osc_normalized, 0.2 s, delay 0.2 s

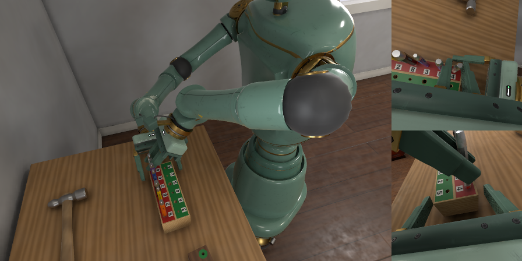R 534 202 34, -4 92 -39, 100 4 0, 98. L 557 209 89, 63 2 -77, 4 -100 0, 18. Camera 540 654 620, -17 -69 -70, -96 28 -4

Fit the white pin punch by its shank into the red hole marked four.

[0.002, -0.030, 0.009, 0.000, 0.000, 0.000, -0.82, 0.002, 0.005, 0.047, 0.000, 0.000, 0.000, 0.56]
